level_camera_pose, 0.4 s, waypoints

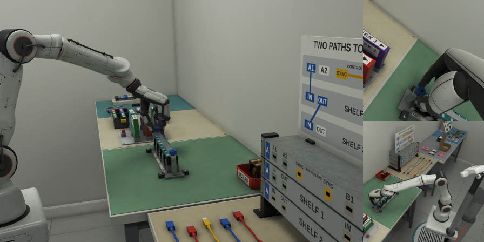R -119 429 1548, 4 100 1, 97 -4 24, 8, tips 17 45 177, 25 85 179, 9 63 99, -14 58 89, -31 58 80. Base. Camera 530, -1 25 97, 100 4 0
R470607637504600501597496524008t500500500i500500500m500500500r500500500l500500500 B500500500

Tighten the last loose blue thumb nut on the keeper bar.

R470607637504600501597496524015t504494500i498505499m500500499l501500500
